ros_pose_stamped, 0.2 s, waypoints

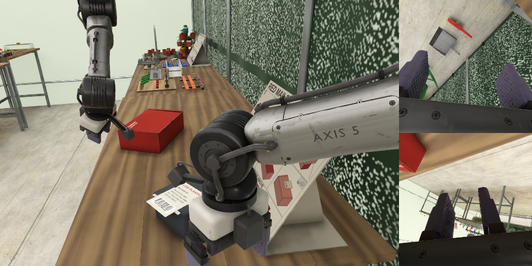R 8 -348 959, -23 -55 -80, 90 21 -39, 34. L 180 201 952, 0 0 -100, -95 32 0, 90. Base. Camera 449 370 1277, -72 -57 -39, -61 79 -4
right_pose: {position: {x: 0.0081, y: -0.3483, z: 0.9585}, orientation: {x: 0.551, y: 0.774, z: -0.305, w: 0.071}}
right_gripper: {position: 0.0343}
left_pose: {position: {x: 0.1800, y: 0.2007, z: 0.9519}, orientation: {x: -0.583, y: 0.813, z: 0.001, w: 0.002}}
left_gripper: {position: 0.0904}
base: {forward: 0.0000, left: 0.0000, turn_left: 0.000}

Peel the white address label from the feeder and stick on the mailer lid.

right_pose: {position: {x: -0.0014, y: -0.2846, z: 0.9554}, orientation: {x: 0.585, y: 0.745, z: -0.319, w: -0.030}}
left_pose: {position: {x: 0.1798, y: 0.2009, z: 0.9519}, orientation: {x: -0.583, y: 0.813, z: 0.002, w: 0.002}}
base: {forward: -0.0001, left: -0.0001, turn_left: 0.000}
